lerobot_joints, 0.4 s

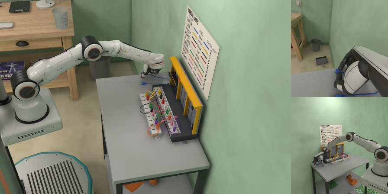R joints 1 63 57 -109 -66 132, 789 170 827, -25 30 -92, 72 69 3, 0, tips 24 51 154, 26 80 156, 9 62 94, -14 58 83, -30 58 75. Torso joints 510. Base. Camera 19 -1265 2033, 37 66 -65, 89 -45 4
{"j1.pos": 1.1, "j2.pos": 63.0, "j3.pos": 56.8, "j4.pos": -109.5, "j5.pos": -66.5, "j6.pos": 131.7, "grip.pos": 0, "thumb_x.pos": 24.4, "thumb_y.pos": 51.5, "thumb_z.pos": 153.7, "index_x.pos": 25.9, "index_y.pos": 79.9, "index_z.pos": 156.3, "middle_x.pos": 8.9, "middle_y.pos": 62.0, "middle_z.pos": 93.6, "ring_x.pos": -13.6, "ring_y.pos": 58.0, "ring_z.pos": 83.4, "little_x.pos": -30.4, "little_y.pos": 58.1, "little_z.pos": 75.5, "t1.pos": 510.2, "forward.pos": 0.0, "left.pos": 0.0, "turn_left.pos": 0.0}

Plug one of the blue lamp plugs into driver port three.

{"j1.pos": 4.0, "j2.pos": 49.6, "j3.pos": 78.8, "j4.pos": -92.8, "j5.pos": -55.0, "j6.pos": 113.2, "grip.pos": 0, "thumb_x.pos": 24.6, "thumb_y.pos": 57.3, "thumb_z.pos": 151.6, "index_x.pos": 26.9, "index_y.pos": 72.9, "index_z.pos": 153.0, "middle_x.pos": 8.9, "middle_y.pos": 63.6, "middle_z.pos": 89.8, "ring_x.pos": -14.7, "ring_y.pos": 59.9, "ring_z.pos": 79.7, "little_x.pos": -30.3, "little_y.pos": 59.1, "little_z.pos": 72.5, "t1.pos": 510.1, "forward.pos": 0.0, "left.pos": -0.1, "turn_left.pos": 0.0}
